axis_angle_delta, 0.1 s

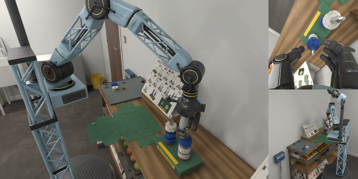R 430 -672 214, 0 0 -100, 92 38 0, 63, tips 0 -41 176, 30 36 177, 0 44 179, -30 36 178. Base. Camera -86 -1053 740, 48 75 -45, 83 -56 -5

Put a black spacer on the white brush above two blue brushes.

position: 0.8 3.7 3.6; rotation: 0.12 0.05 0.99 4.0; gripper: 6.9; thumb: 0.0 -0.5 0.0; index: 0.0 0.7 0.1; middle: 0.0 0.1 0.0; ring: 0.0 0.6 0.1
base: 0.0 0.0 0.0
